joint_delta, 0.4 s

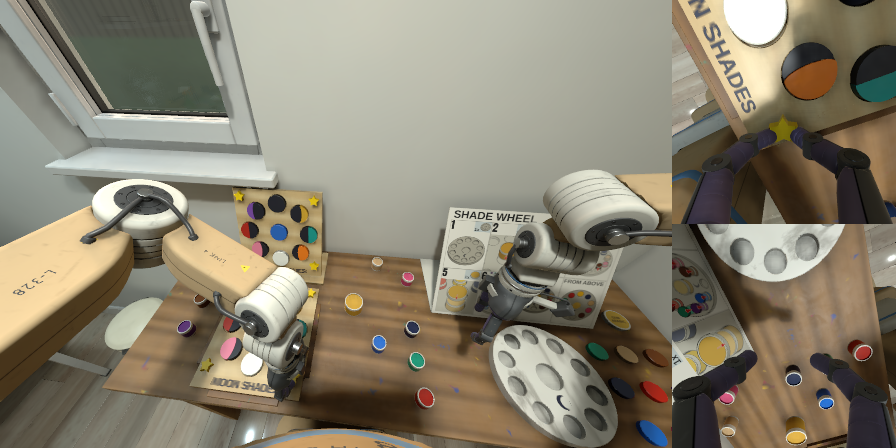R joints 107 48 -115 127 -73 1 17, 307 -301 146, 0 0 -100, -87 49 0, 52, tips 0 -35 146, 0 34 147. L joints 85 0 -117 116 -68 -17 -1, 227 92 35, 0 0 -100, 91 -41 0, 12, tips 0 14 146, 0 -15 146. Torso joints 568. Base. Camera 100 -1 622, 72 1 -69, 1 -100 0

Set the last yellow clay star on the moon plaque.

R500500500500500500500501t500500500i500500500 L497501497498502496497488t500497499i500505499 B500500500
